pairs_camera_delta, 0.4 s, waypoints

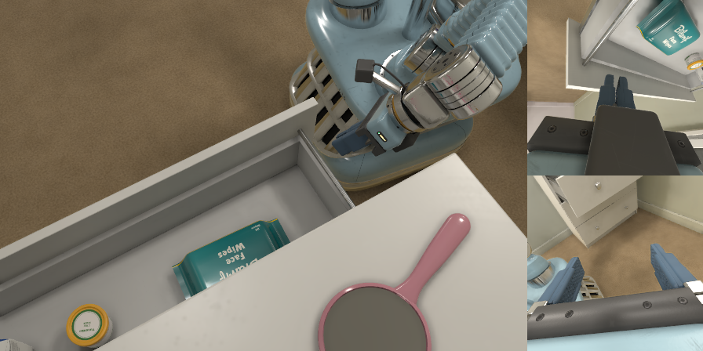R -96 -659 1150, -7 100 -4, -99 -6 9, 94. L 130 -52 834, -54 29 79, -51 63 -59, 6. Camera 1510, -1 -44 -90

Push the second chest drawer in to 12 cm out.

R: position x=+0 y=+0 z=+0 rotation rx=+0.0 ry=+0.0 rz=+0.0 | L: position x=-98 y=-88 z=+25 rotation rx=-14.1 ry=+14.0 rz=+2.0 grip=-6
